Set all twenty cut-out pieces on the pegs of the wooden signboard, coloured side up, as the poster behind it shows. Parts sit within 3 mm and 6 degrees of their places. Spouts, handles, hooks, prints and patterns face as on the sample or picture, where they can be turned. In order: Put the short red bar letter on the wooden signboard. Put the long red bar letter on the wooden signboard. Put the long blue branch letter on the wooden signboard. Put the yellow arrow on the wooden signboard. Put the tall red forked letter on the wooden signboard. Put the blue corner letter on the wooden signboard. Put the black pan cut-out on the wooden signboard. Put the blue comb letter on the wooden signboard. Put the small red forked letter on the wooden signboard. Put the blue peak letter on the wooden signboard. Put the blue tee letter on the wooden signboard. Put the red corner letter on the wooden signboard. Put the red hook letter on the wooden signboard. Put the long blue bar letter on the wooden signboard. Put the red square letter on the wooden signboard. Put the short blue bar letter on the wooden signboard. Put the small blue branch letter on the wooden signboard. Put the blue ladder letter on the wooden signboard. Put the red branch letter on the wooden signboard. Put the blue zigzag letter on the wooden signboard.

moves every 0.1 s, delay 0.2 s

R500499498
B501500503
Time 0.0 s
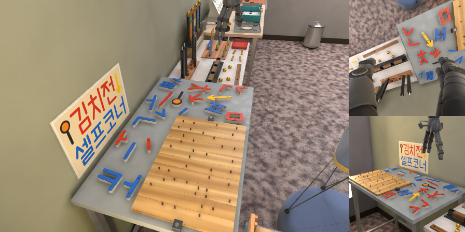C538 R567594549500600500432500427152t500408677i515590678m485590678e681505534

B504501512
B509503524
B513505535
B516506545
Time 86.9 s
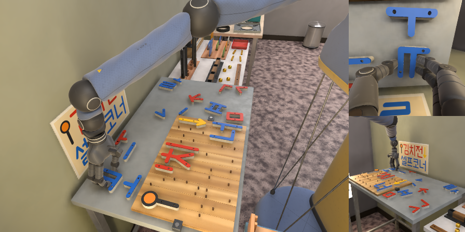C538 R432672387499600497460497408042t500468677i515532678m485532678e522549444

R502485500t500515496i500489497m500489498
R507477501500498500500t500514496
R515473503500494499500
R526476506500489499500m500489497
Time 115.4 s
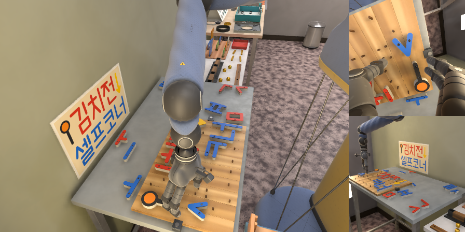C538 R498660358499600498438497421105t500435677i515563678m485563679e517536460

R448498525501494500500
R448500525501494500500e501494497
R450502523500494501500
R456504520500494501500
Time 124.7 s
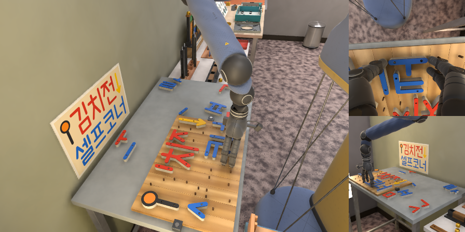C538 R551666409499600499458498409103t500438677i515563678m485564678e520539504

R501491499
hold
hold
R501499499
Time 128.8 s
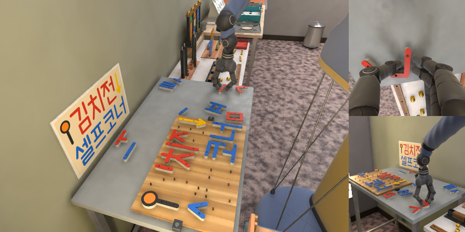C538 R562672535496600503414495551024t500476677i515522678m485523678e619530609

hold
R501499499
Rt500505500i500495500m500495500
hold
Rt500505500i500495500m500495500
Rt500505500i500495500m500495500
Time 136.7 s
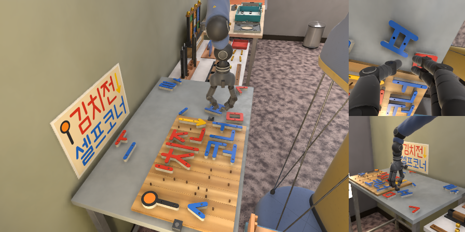C538 R556660484504600497600496495024t500476676i515523678m485522678e559518575

R537499548502492499500e560502542
R536498547502492500500e565501540
R536500546501492499500
R534501543501493499500
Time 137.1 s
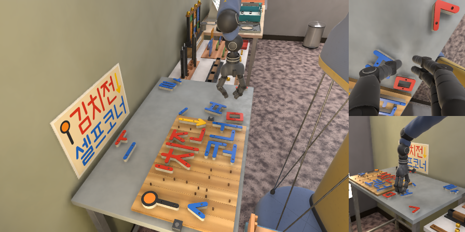C538 R569660503505600499600495506024t500476676i515523678m485522678e585519595

R530505538501494500500
R526507532502495500500e564520521
R518507522502496499500e546519514
R510506513e527511508
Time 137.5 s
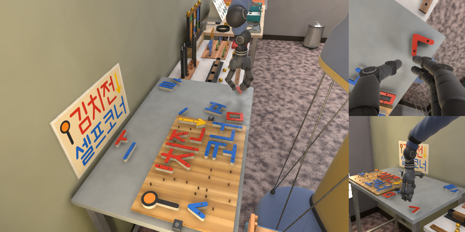C538 R582662521505600500599495516024t500476676i515523678m485522678e614524608

R503503504501499500500
hold
hold
hold
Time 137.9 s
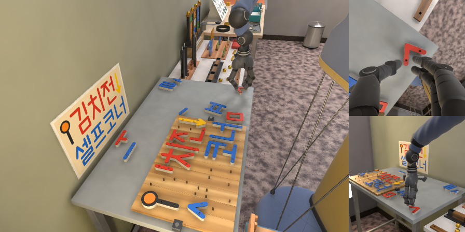C538 R584664525506600501598494518024t500476676i515523678m485522678e620527610

R502504499
R502510499500501500500
R501513499e504510501
R500513499e506514501
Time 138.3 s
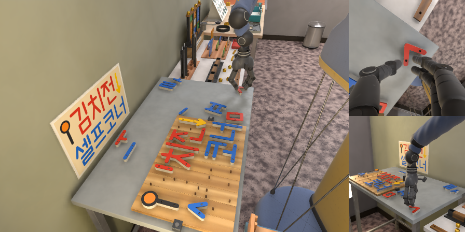C538 R584666525506600501598494518024t500476676i515523678m485522678e619528609

R501510499e507510502
R501506499e506507501
R501502499e505503501
R501500499e506501502
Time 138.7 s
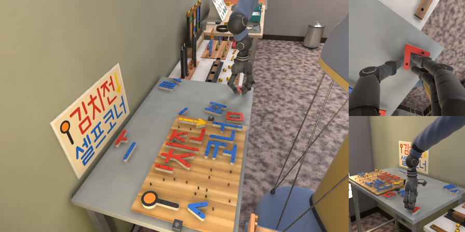C538 R584671525506600501598494517024t500476676i515523678m485522678e619533609

Re505499501
hold
Rt500504500i500496500m500496500
Ri500495500
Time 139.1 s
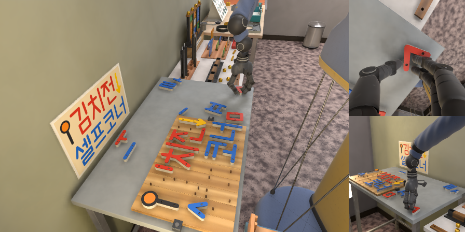C538 R584672525506600501598494517024t500476676i515523678m485522678e620533609

Rt500504500i500495500m500496500
Rt500504500i500495500m500496500
Rt500504500i500495500m500496500
Rt500504500i500495500m500496500
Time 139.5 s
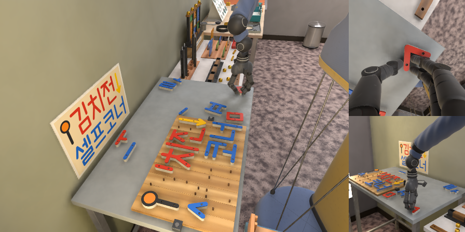C538 R584672525506600501598494517014t500481676i515517678m485518678e620533609

Rt500501500i500499500m500499500
Rt500505497i500496498m500497498
Rt500510496i500493497m500493497
Rt500513494i500490496m500490496
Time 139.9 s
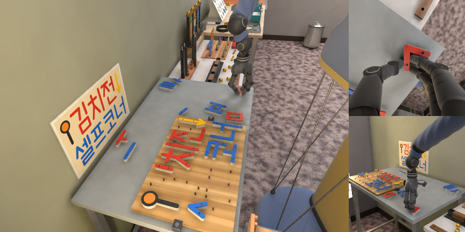C538 R584672525506600501598494517011t500482677i515515678m485516678e620533609

R501497499
R501489499t500512495i500490496
R500480497
R495474491500501500500
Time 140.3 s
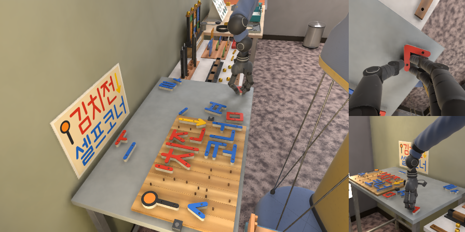C538 R584670525506600501598494517009t500484676i515515678m485516677e621532610

R488474483500502500500
R477478471500503500500e461495489
R469485461500503500500e441497481
R465492456501504499500
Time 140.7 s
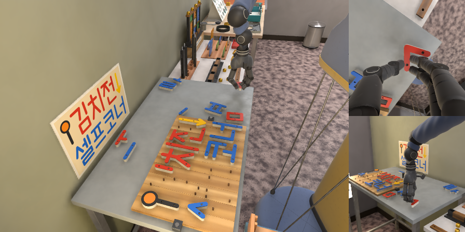C538 R579660517505600500599495515009t500484676i515515678m485516677e612530607

R464496454501504499500
R462497451500504500500
R462499450500505500500
R461498449500505501500e443502461
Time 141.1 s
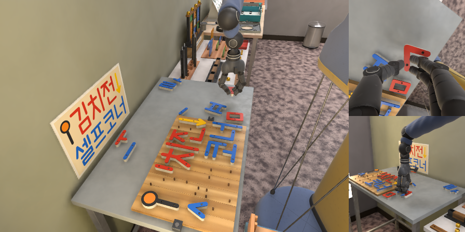C538 R561658494506600501600494508009t500484676i515515678m485516677e581531592

R460498448499505501500e448500459
R460499448499505500500
R460500450500505500500
R459498450500505501500
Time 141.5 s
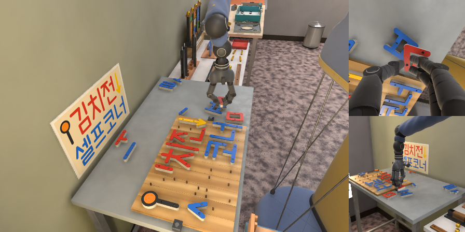C538 R546658474507600500600493501009t500484676i515515678m485516677e556531571

R460498449500505501500e463502457
R461498449500505501500e465501454
R461498449500504501500e469503455
R460498448499504501500e472504454
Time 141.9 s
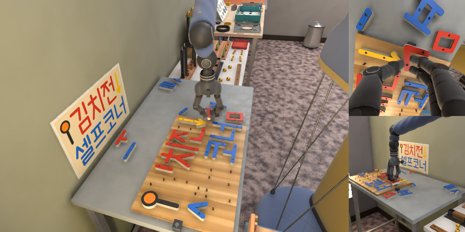C538 R529658451507600500600493493009t500484676i515515678m485516677e538532549

R460499449499505501500e474505452
R460498449500505501500e476500452
R461498449500505501500e475488445
R460498449500505501500e478487444
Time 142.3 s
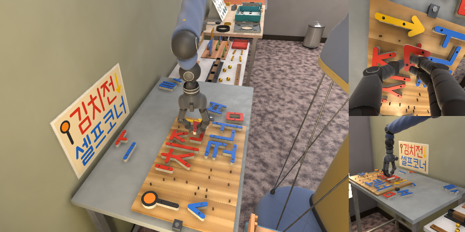C538 R509658425507600500599493485009t500484676i515515678m485516677e527533526

R459498449500505501500e482496445
R461499450499505501500
R461499450499505501500
R461499451500504501500
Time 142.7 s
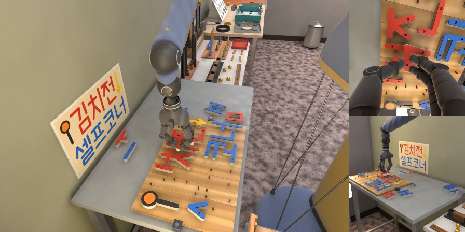C538 R494658405507600499597493478009t500484676i515515678m485516677e519530501

R462502451500504501500
R466505456500504501500
R472507464500504502500
R481508476
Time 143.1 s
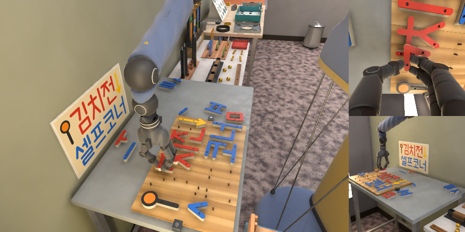C538 R478659384508600499596492472009t500484676i515515678m485516677e516534475

R490508488500501501500
R496505496
hold
R501499499
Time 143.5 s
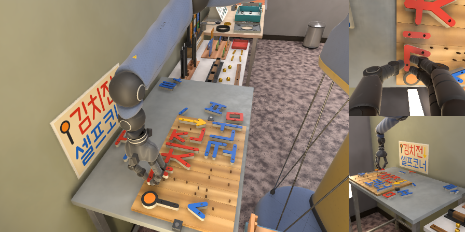C538 R472663376507600499595493470009t500484676i515515678m485516677e517537465

R501499499500500501500
hold
hold
R501500499500503500500
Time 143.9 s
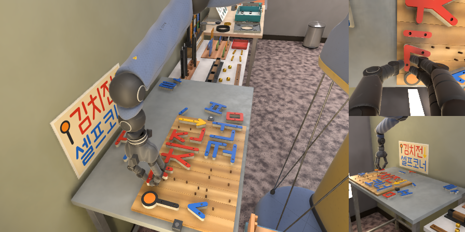C538 R472663376506600498595494470009t500484676i515515678m485516677e517537466

R502502499501506499500
R502503499501505498500
R501503498
R501503499500500500500
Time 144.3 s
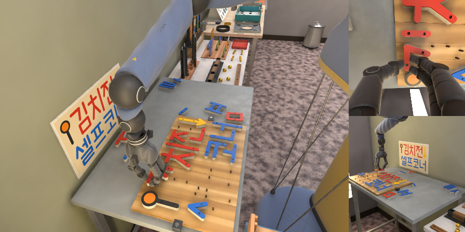C538 R472664376508600499593492464009t500484676i515515678m485516677e517539465

R501503499
R501503499
R501504499
R501504500
